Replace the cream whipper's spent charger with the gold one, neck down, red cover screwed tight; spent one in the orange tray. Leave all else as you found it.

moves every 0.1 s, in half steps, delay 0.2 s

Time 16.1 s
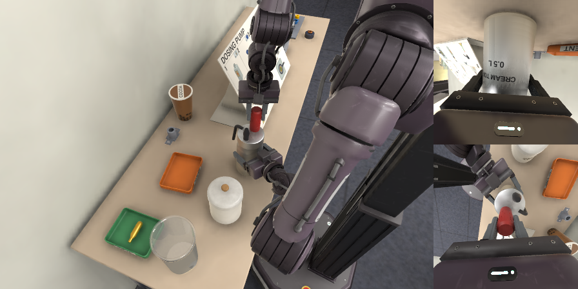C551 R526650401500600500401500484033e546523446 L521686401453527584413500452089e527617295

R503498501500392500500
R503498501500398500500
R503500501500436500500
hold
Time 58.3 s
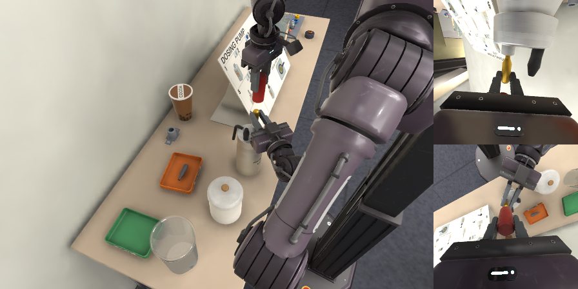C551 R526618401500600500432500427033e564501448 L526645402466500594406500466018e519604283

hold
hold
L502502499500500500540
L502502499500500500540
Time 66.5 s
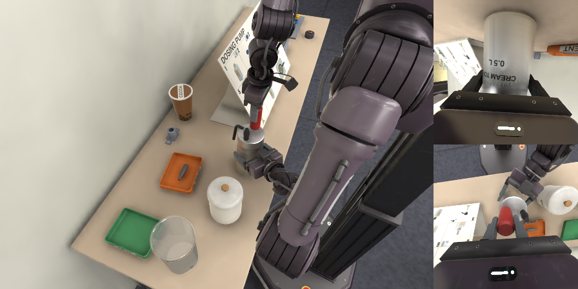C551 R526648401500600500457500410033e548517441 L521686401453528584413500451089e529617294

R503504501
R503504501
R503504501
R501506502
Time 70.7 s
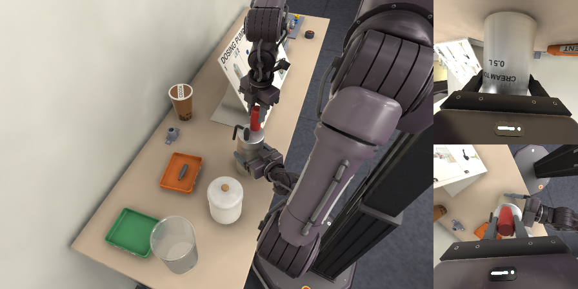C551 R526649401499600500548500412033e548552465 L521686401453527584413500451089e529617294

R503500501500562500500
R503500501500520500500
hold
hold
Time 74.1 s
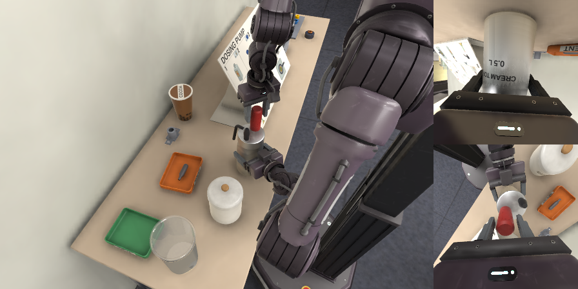C551 R526649401500600501417500444048e547522445 L521686401453527584413500451089e529617294

R504500500500434500500
R504498500500468500500
hold
hold
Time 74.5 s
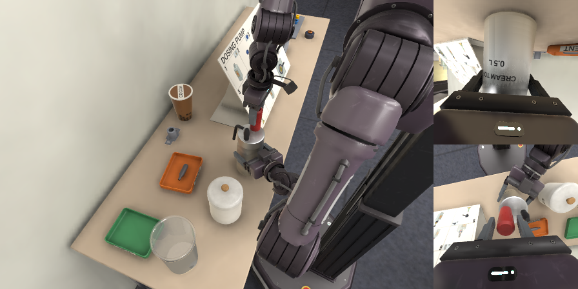C551 R527649401500600501457501410048e547520443 L521686401453527584413500451089e529617294

hold
hold
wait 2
R503500501500546500490
R503500501500592500500
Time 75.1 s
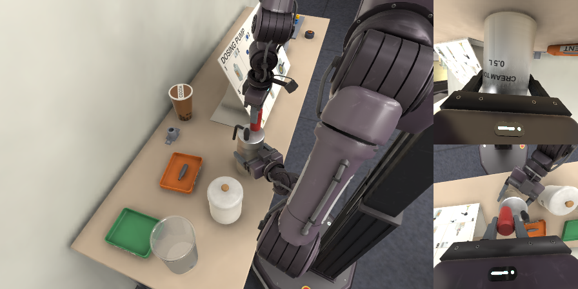C551 R527649401500600501457500410033e547520443 L521686401453527584413500451089e529617294

R503500501500606500500
R503500501500608500500
R503500501500610500500
R503500501500608500500
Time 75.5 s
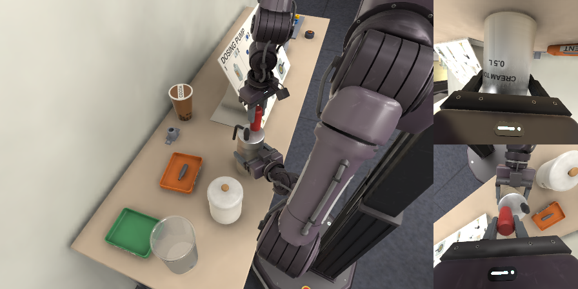C551 R527649401500600501411500454033e546526450 L521686401453527584413500451089e529617294

R503500501500608500500e500528522
R503500501500608500500
R503500501500608500500
R503500501500610500500
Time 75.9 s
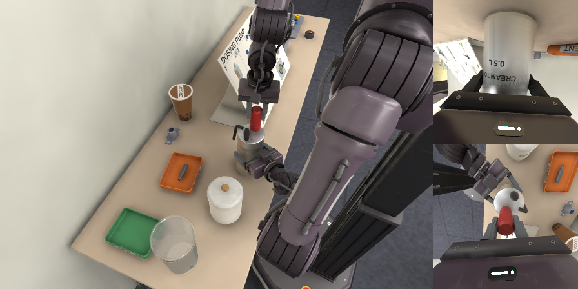C551 R527649401501600501406500535033e546533455 L521686401453527584413500451089e529617294

R503500501500608500500
R503500501500608500500
R502500499500608500500e503530518
R503500501500608500500
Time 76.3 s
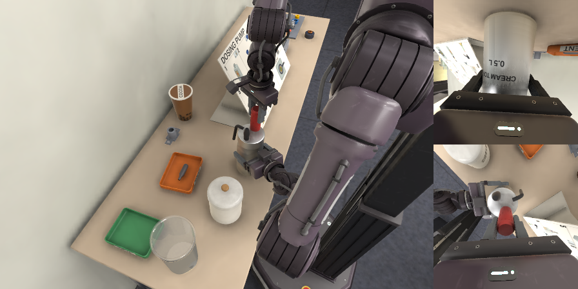C551 R527649401501600500463500593033e547541461 L521686401453527584413500451089e529617294

R503500501500608500500
R503500501500608500500
R503500501500608500500e505526513
R502500499500608500500
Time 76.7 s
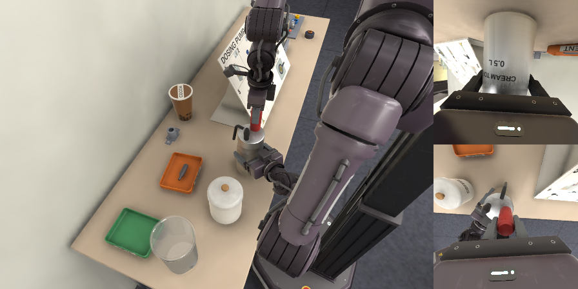C551 R527649401500600499544500590033e548548464 L521686401453527584413500451089e529617294

R502498499500610500500
R503498501500608500500e502502506
R503498501500608500500e500494500
R502498499500608500500e499496498
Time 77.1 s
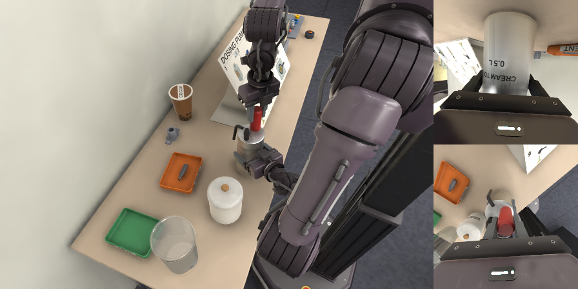C551 R527649401500600499593500537033e548553466 L521686401453527584413500451089e529617294

R502498499500608500500e499498496
R503498501500608500500e501502502
R503498501500610500500e499498498
R503498501500610500515e501502502
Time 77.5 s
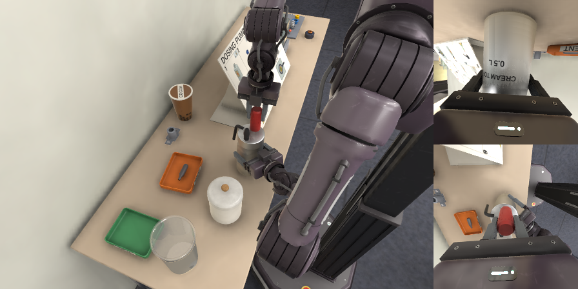C551 R526649401500600500585500448033e548552465 L521686401453527584413500451089e529617294

R503498501500608500500
R503498501500600500500
R503498501500562500500
R503498501500522500500
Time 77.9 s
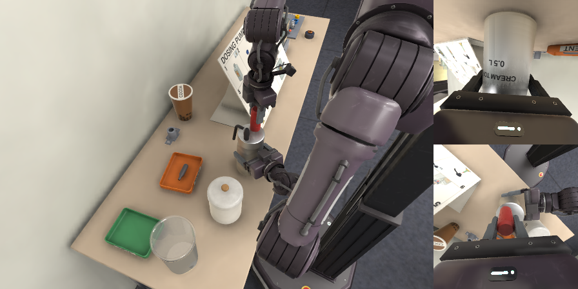C551 R527649401499600500519500402033e549555466 L521686401453527584413500451089e529617294

hold
hold
hold
hold
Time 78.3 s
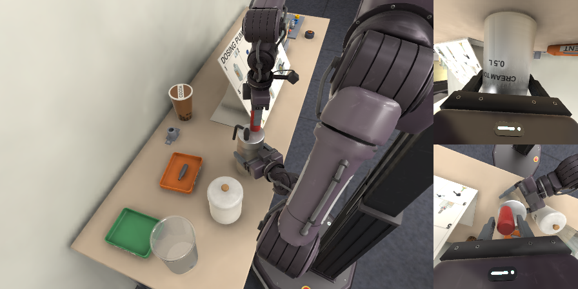C551 R526649401500600500501500400048e549556466 L521686401453527584413500451089e529617294

R503500501500454500500e497482499
R502500499498408501500
R502498499498394501500
R504498500501392502500e496472491
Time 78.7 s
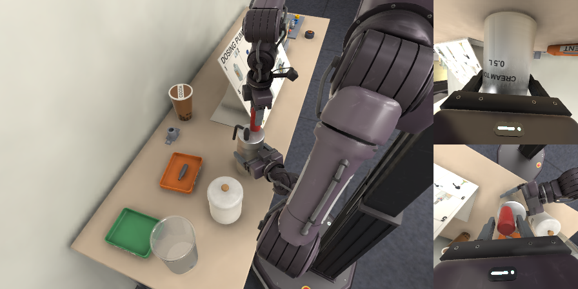C551 R526649401500600500535500406048e548553466 L521686401453527584413500451089e529617294

R504498500501392502500
R503500501500392500500e496470491
R502498499500392500500
R502498499500392500500
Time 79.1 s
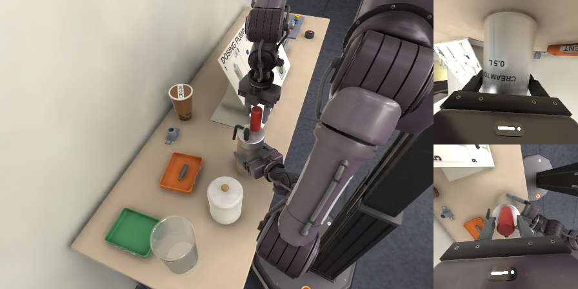C551 R527649401499600499588500453048e548549465 L521686401453527584413500451089e529617294

R503500501500394500500e498466484
R503498501500394500500
R504498500500392500500
R503498501498392501500
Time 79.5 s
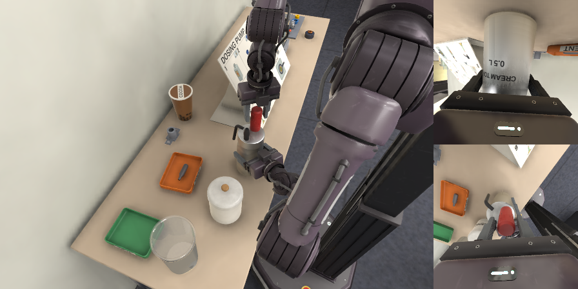C551 R526649401500600499591500542048e547540460 L521686401453527584413500451089e529617294

R503500501498392501500e498466477
R503500501500392500500
R503498501500394500500
R503498501500394500500
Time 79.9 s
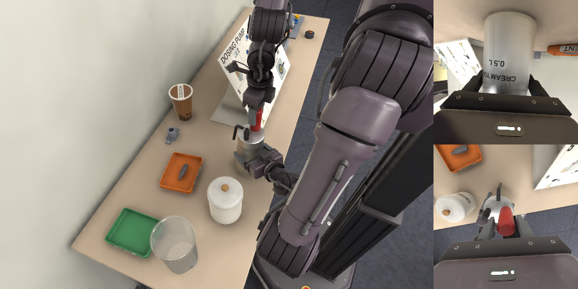C551 R526649401501600500530500595048e546533455 L521686401453527584413500451089e529617294

R504498500500392500500
R503500503498392501500e502468471
R503500501498394501500
R503498501500394500500
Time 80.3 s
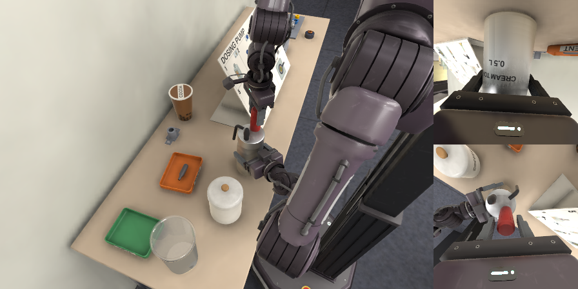C551 R527649401501600500460500591048e546528451 L521686401453527584413500451089e529617294

R503498501500392500500e501488487
R503498501498392501500e501500502
R503498503498394501500e501500502
R503500501500394500500e499502503
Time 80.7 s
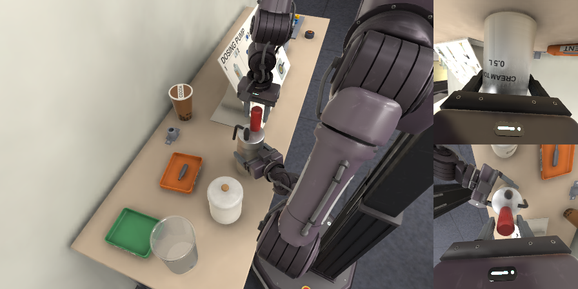C551 R527649401501600501403501523048e547523446 L521686401453527584413500451089e529617294

R503500501500392500500e499500498
R502498499500392500500e500498500
R503498501501392502500
R503500501500400500479
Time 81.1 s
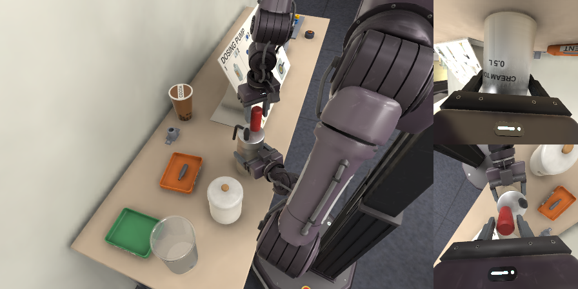C551 R526649401500600501417501444048e546522445 L521686401453527584413500451089e529617294

R503500501500434500500
R502498499498470501500
R503498501500490500500
R503498501500498500500
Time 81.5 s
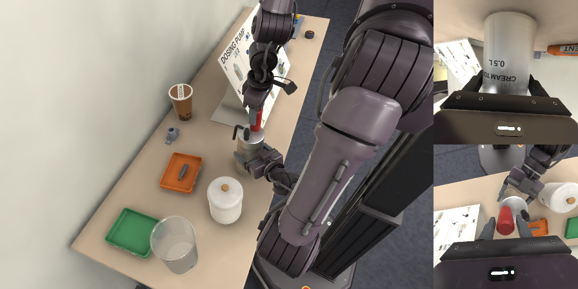C551 R526649401499600501456500410033e547519442 L521686401453527584413500451089e529617294

hold
hold
R503498501500500500490
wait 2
R503500501500546500500
R503500501500592500500
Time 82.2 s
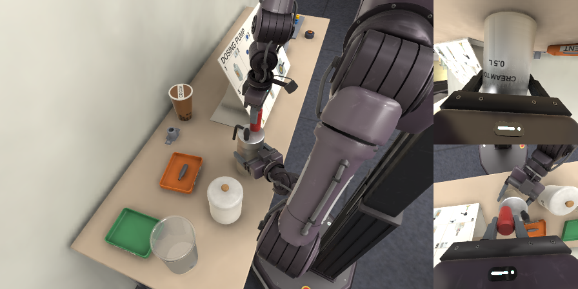C551 R526649401499600501457500410033e547519442 L521686401453527584413500451089e529617294

R503500501500608500500
R503500501500608500500
R503500501500608500500
R503500501500608500500
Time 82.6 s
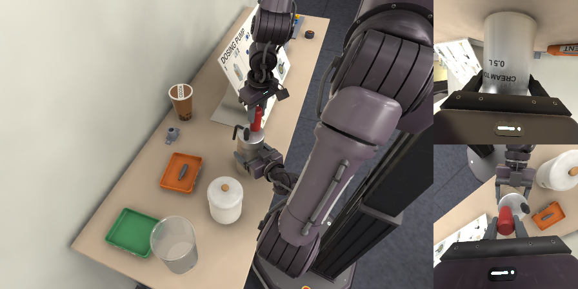C551 R526649401500600501411500455033e546526449 L521686401453527584413500451089e529617294

R503500501500608500500e499530526
R502500499500608500500
R502500499500608500500
R503500501500608500500
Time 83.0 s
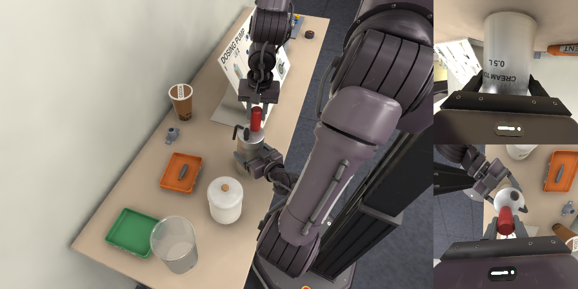C551 R527649401501600501406500535033e546533455 L521686401453527584413500451089e529617294

R503500501500608500500e503532525
R502500499500608500500
R502500499500608500500
R502498499500610500500e505528518
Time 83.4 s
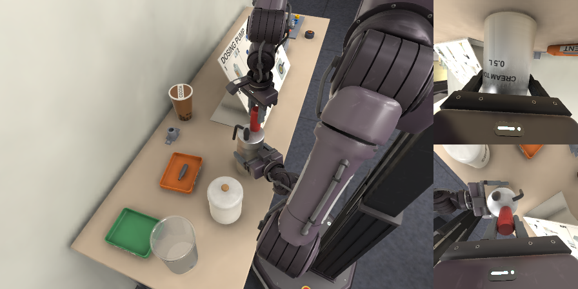C551 R527649401501600500463500593033e546540460 L521686401453527584413500451089e529617294

R503498501500610500500
R502498499500608500500
R503498501500608500500
R503498501500608500500e506524515
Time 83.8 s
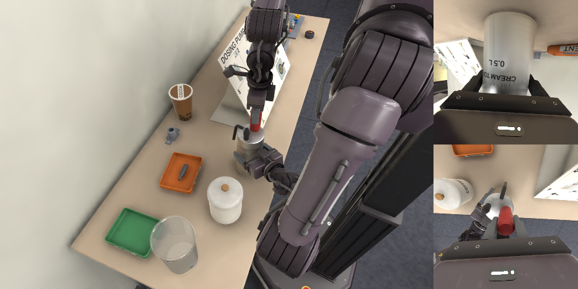C551 R527649401501600499544500590033e547547464 L521686401453527584413500451089e529617294

R503498501500608500500
R503498501500608500500e505522507
R503498501500608500500e501500502
R503498501500608500500
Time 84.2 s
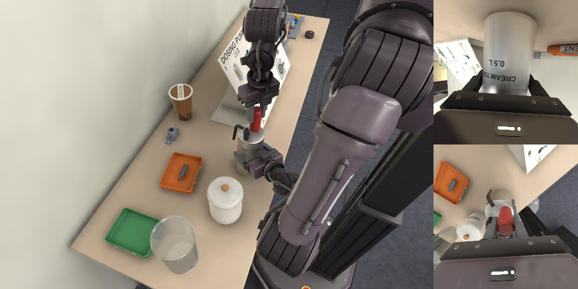C551 R527649401500600499593500538033e548552466 L521686401453527584413500451089e529617294

R503498501500608500500e500494500
R503498501500608500500e499494496
R503498501500608500500e499494496
R503498501500608500515e499498496
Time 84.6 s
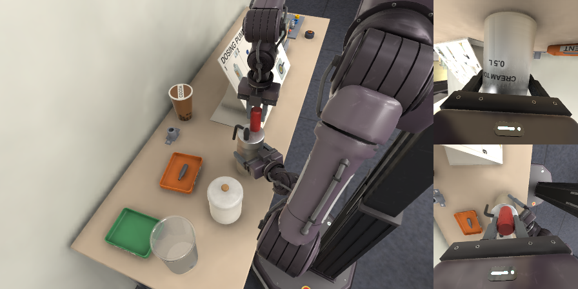C551 R526650401499600499585500448033e548552466 L521686401453527584413500451089e529617294

R503498501500610500500
R503498501500602500500e502522506
R503498501500562500500
R503498501500520500500
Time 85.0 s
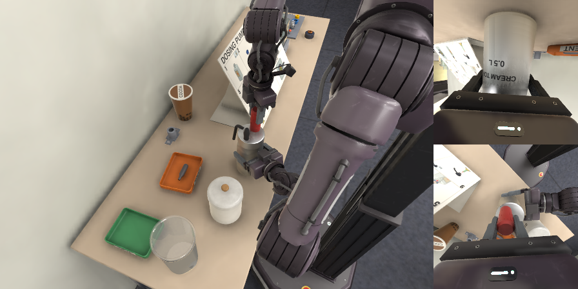C551 R526650401499600500519500402033e548555466 L521686401453527584413500451089e529617294

R503498501500504500500
hold
hold
hold
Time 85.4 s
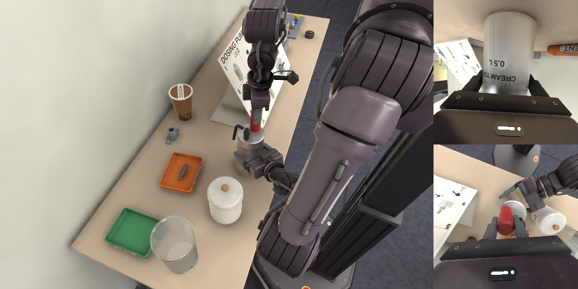C551 R526650401499600500501500400047e549555466 L521686401453527584413500451089e529617294

R504500499500454500500
R504498499500408500500e496474495
R503498501500394500500
R503500501500392500500
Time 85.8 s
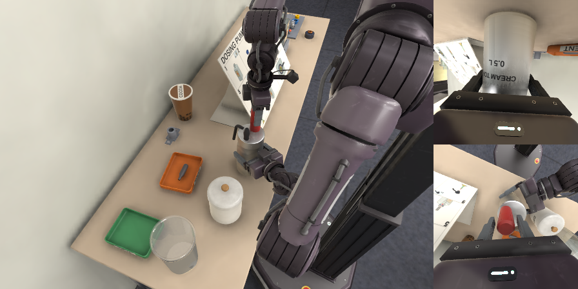C551 R526650401499600500525500403048e548553465 L521686401453527584413500451089e529617294

R504500500500392500500e498470494
R504498500498392501500
R503498501500392500500
R503498501500392500500e496468484
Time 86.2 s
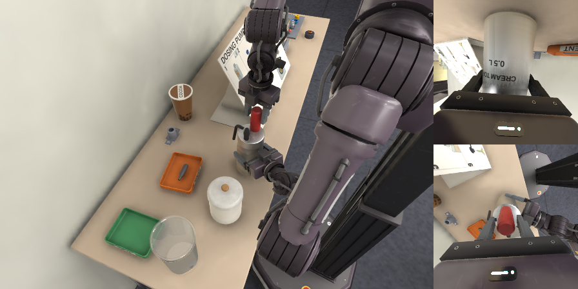C551 R527650401500600500588500452048e548546464 L521686401453527584413500451089e529617294

R502498499500394500500
R503500501500394500500
R503500501498392501500e498466479
R503498501498392501500
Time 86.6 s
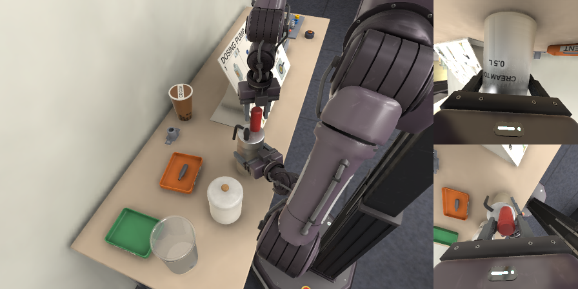C551 R526649401501600499595500532048e547540460 L521686401453527584413500451089e529617294

R504498500500392500500
R504498500501394502500
R504498499498394501500e499466475
R503500501498392501500
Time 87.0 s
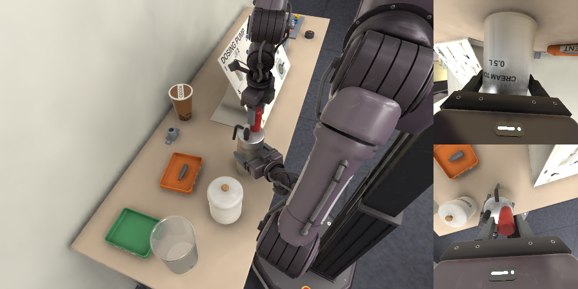C551 R527650401501600500540500592048e546533455 L521686401453527584413500451089e529617294

R503500501500392500500
R503498501500392500500
R501498502500394500500e502468467
R503498501500394500500e502484482
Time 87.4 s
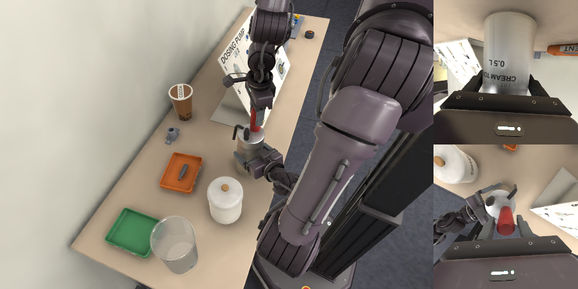C551 R527650401501600500460500592048e546526449 L521686401453527584413500451089e529617294

R503498501498392501500e502494495
R503500501498392501500e500498500
R503500501500392500500e498502501
R503500501500394500500e499500498
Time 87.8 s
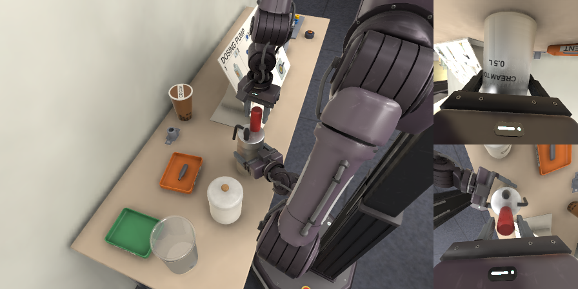C551 R526649401501600501406501533048e546523446 L521686401453527584413500451089e529617294

R503498501500394500500e501502502
R503498501500392500500
R503500501500392500500e499500498
R503498501500400500479
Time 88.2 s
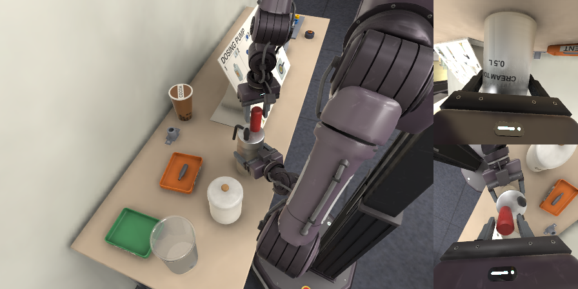C551 R526649401500600501412501453048e546522445 L521686401453527584413500451089e529617294

R504498500498434501500
R504500500498468501500
hold
hold
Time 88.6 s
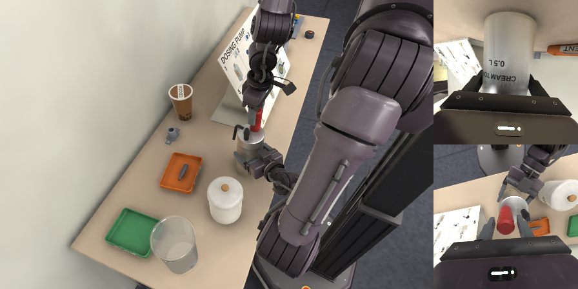C551 R527649401500600500455500411048e547521444 L521686401453527584413500451089e529617294

hold
hold
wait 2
R503498501501546502490
R503498501500592500500
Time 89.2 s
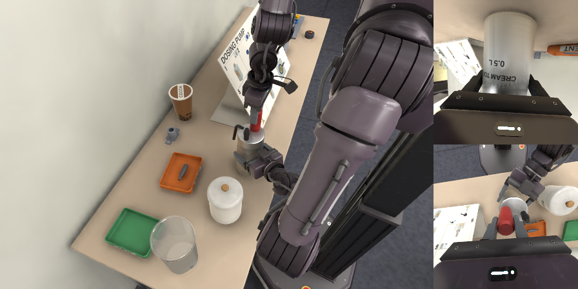C551 R527650401500600500457500410033e547521444 L521686401453527584413500451089e529617294

R503498501500606500500
R503498501500608500500
R503498501500608500500
R503498501500608500500
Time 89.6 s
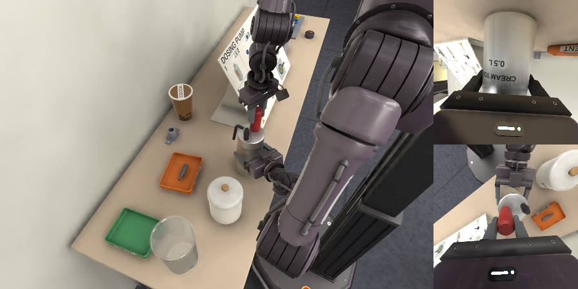C551 R527650401500600501411500455033e546527450 L521686401453527584413500451089e529617294

R503498501500608500500
R503498501500608500500
R503498501500608500500
R503498501500608500500e503526518
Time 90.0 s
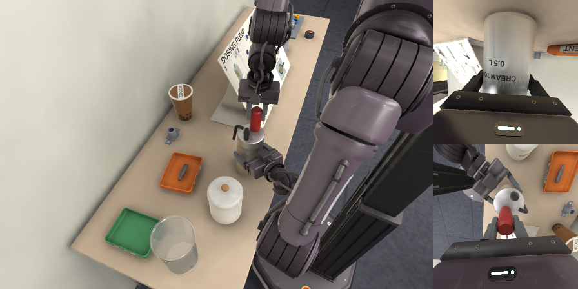C551 R527650401500600501406500535033e546535457 L521686401453527584413500451089e529617294

R503498501500608500500
R502498499500608500500
R502498499500608500500
R503498501500610500500
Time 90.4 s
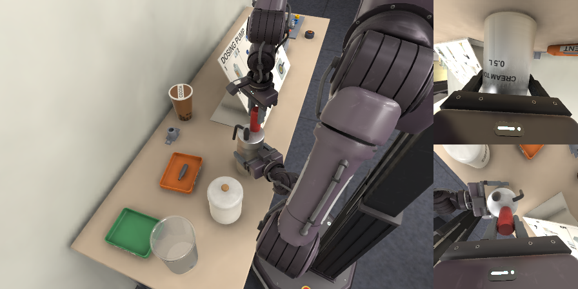C551 R527650401501600500463500593033e547542461 L521686401453527584413500451089e529617294

R503498501500612500500
R503498501500612500500e505526513
R504500500498614501500
R504500499498614501500
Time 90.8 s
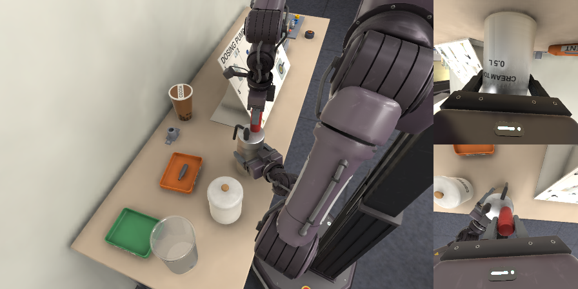C551 R526650401501600500541500591034e548549464 L521686401455527585412500453089e528617293

R505500496498614501500e504522509
R503500497498614501500e501502502
R501500497498612501500
R499500498500614500500e499500496
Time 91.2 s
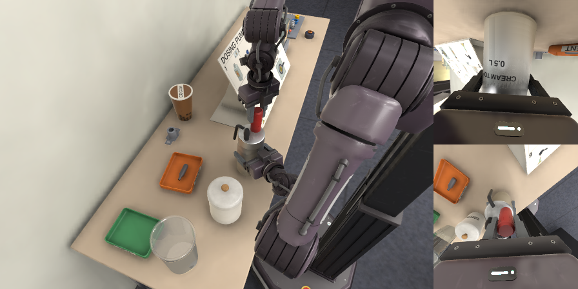C551 R527650401500600500595500530033e548552466 L521686401455527585412500453089e528616294

R499500498500614500500e497496499
R500500500499612503500e500496500
R500500500499614503500e500498500
R500500500500614500500
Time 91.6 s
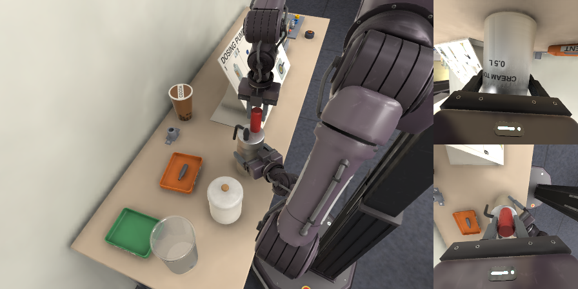C551 R527650401500600500587500450033e548552466 L521686401455527585412500453089e528616294

R500500500500614500500e501514504
R501500502501606502500e499498496
R501498502500568500500
R501498502500528500500
